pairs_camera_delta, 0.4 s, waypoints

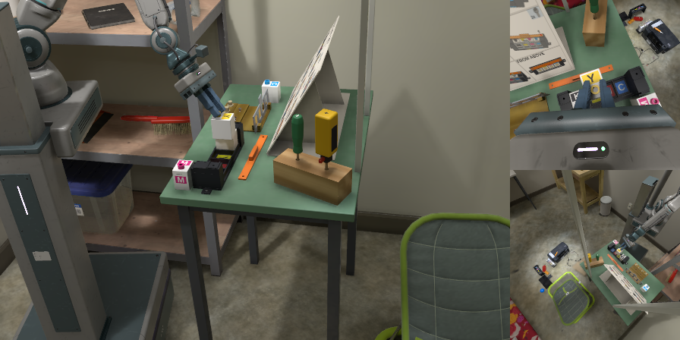R -98 -158 1528, 60 78 17, -47 51 -72, 16. Base. Camera 856, -6 -84 -54

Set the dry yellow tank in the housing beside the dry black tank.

position x=-11 y=+0 z=+13 rotation rx=+0.0 ry=+0.1 rz=+0.2 grip=-5
